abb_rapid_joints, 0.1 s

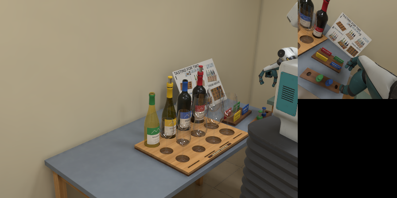R joints 33 42 86 53 -84 -18, 543 -455 240, 0 0 -100, 95 31 0, 53, tips 15 13 124, 24 81 126, 6 81 125, -10 40 66, -21 39 60. Torso joints 403. Base. Camera -814 1187 989, 79 -48 -39, -52 -86 0
MoveAbsJ [32.7,41.8,85.9,52.6,-83.9,-18.5], vmax, fine, tool0;
g_MoveTo 53.3;
Set_thumb [15.3,12.5,124.5];
Set_index [24.3,81.1,125.6];
Set_middle [5.8,80.6,125.1];
Set_ring [-9.8,40.4,65.9];
Set_little [-21.0,38.8,59.8];
Set_torso [402.9];
Set_base [0.0,0.0,0.0];

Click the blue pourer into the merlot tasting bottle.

MoveAbsJ [28.7,39.6,82.5,51.2,-77.6,-21.9], vmax, fine, tool0;
g_MoveTo 53.5;
Set_thumb [15.3,12.1,124.7];
Set_middle [5.5,80.9,125.5];
Set_ring [-9.8,40.4,66.0];
Set_little [-21.6,38.7,59.7];
Set_base [-0.2,-0.1,0.0];
